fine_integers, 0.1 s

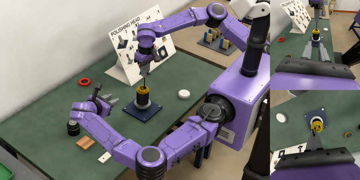R 488 59 212, 0 0 -100, 16 99 0, 3. L 470 303 229, 11 -92 -38, -99 -6 -16, 25. Base. Camera -302 1155 1215, 47 -61 -63, -79 -62 1
48786,5852,21168,2481,31308,-46,329,47023,30310,22892,14954,-15746,11713,2520,0,0,0

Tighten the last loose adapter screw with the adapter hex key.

48799,5874,20753,2281,31317,-36,29,47046,30326,22879,14953,-15739,11710,2520,19,-1,1
